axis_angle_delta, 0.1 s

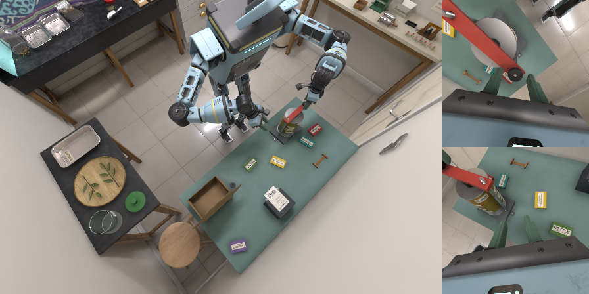R 471 -167 218, 46 44 -77, 69 -72 -1, 36. L 496 87 241, 0 0 -100, -64 77 0, 50. Base. Camera 760 -631 1168, -32 19 -93, 56 83 -2

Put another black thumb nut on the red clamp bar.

right position: 1.3 -3.3 -1.8; rotation: 0.00 0.00 -1.00 7.5; gripper: 3.9
left position: 0.1 0.2 2.8; rotation: -0.41 -0.03 0.91 3.8
